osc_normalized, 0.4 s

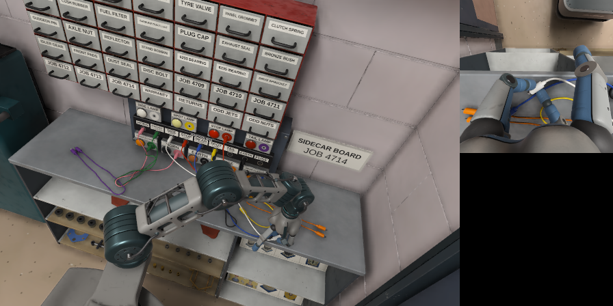R 515 -361 722, 0 -1 -100, 67 75 0, 8, tips 0 -14 155, 98 0 156, 0 13 155, -99 0 155. Base. Camera -83 -232 1644, 70 12 -70, 30 -94 14

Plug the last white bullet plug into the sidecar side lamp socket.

[-0.003, 0.000, -0.008, -0.046, -0.045, 0.005, 1.00, 0.000, 0.000, 0.000, 0.000, 0.000, 0.000, 0.000, 0.000, 0.000, 0.000, 0.000, 0.000, 0.000, 0.000, 0.000]
